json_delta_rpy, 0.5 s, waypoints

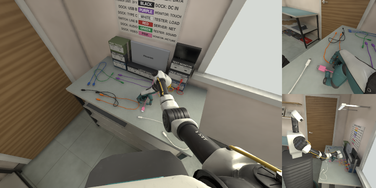R 500 -80 828, -46 18 -87, 37 93 0, 16, tips 17 25 106, 17 68 108, 6 44 74, -10 40 66, -22 39 59. Base. Head -6 51. Camera 75 -11 1492, 62 -7 -78, -11 -99 0

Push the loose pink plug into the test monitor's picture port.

{"arm": {"position": {"x": -18.9, "y": 8.0, "z": -23.9}, "thumb": {"thumb_x": 0.3, "thumb_y": -0.2, "thumb_z": 0.3}, "index": {"index_x": 0.1, "index_y": -0.3, "index_z": -0.1}, "middle": {"middle_x": 0.0, "middle_y": 0.1, "middle_z": -0.6}, "ring": {"ring_x": 0.0, "ring_y": -0.1, "ring_z": 0.0}, "little": {"little_x": 0.4, "little_y": -0.1, "little_z": -0.3}}}
